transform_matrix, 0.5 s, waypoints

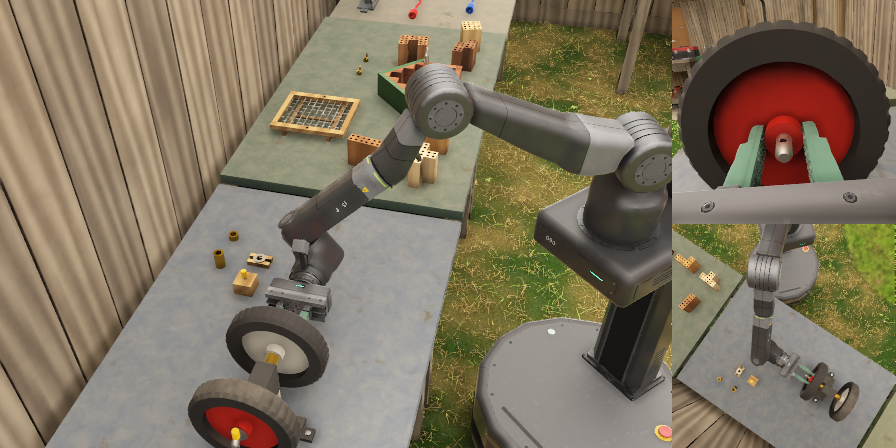R 808 -83 125, 74 67 2, 67 -74 0, 31. Camera 1122 669 1086, -38 -65 -66, -85 52 -3
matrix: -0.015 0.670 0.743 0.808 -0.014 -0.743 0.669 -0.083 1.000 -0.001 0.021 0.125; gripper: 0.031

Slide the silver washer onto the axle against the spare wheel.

matrix: -0.016 0.669 0.743 0.809 -0.015 -0.743 0.669 -0.082 1.000 -0.001 0.022 0.125; gripper: 0.046
